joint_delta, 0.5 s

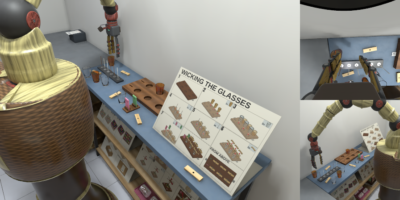R joints -22 45 28 65 0 42 37, 678 258 114, 0 0 -100, -27 -96 0, 65. Torso joints 361. Camera -273 -730 666, 66 49 -57, 60 -80 1

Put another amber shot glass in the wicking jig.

R461574468424502531540500
